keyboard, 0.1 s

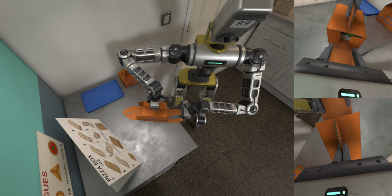R 21 750 424, 0 100 0, -9 0 -100, 4. L 131 799 413, -86 51 7, 8 0 100, 60. Base. Camera 1696, -3 83 56, 100 4 0

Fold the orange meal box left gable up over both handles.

R> z2 L> d31 f1 s2 l1 x34
